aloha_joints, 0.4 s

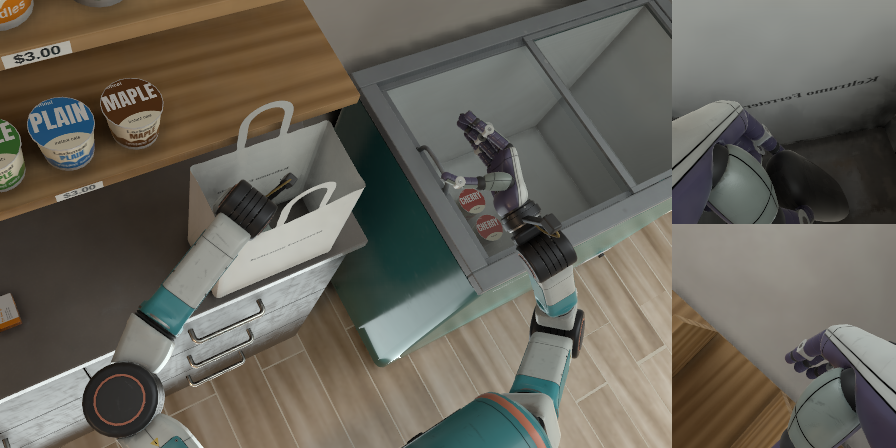R joints 36 55 16 135 -135 63 -66, 495 -298 1297, 72 69 5, 68 -72 15, 93, tips 15 -10 122, 21 103 119, 4 105 123, -13 105 119, -28 101 98. L joints 99 23 -81 84 79 -83 86, 604 -20 1019, -25 -39 -89, -90 -26 36, 28, tips 15 -14 122, 14 -80 123, 7 -33 70, -8 -29 64, -17 -31 57. Torso joints 343. Camera 203 293 2103, 28 -37 -89, -46 -86 22
[1.730, 0.395, -1.418, 1.459, 1.381, -1.440, 1.503, 0.30, 0.015, -0.014, 0.122, 0.014, -0.080, 0.123, 0.007, -0.033, 0.070, -0.008, -0.029, 0.064, -0.017, -0.031, 0.057, 0.629, 0.962, 0.279, 2.354, -2.362, 1.098, -1.160, 1.00, 0.015, -0.010, 0.122, 0.021, 0.103, 0.119, 0.004, 0.105, 0.123, -0.013, 0.105, 0.119, -0.028, 0.101, 0.098, 0.343]

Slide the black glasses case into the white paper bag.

[1.720, 0.398, -1.421, 1.464, 1.374, -1.432, 1.506, 0.14, 0.015, -0.031, 0.119, 0.017, -0.062, 0.122, 0.007, -0.033, 0.070, -0.008, -0.029, 0.063, -0.016, -0.031, 0.058, 0.629, 0.962, 0.279, 2.354, -2.362, 1.098, -1.160, 1.00, 0.015, -0.010, 0.122, 0.021, 0.103, 0.119, 0.004, 0.105, 0.123, -0.013, 0.105, 0.119, -0.028, 0.101, 0.098, 0.343]
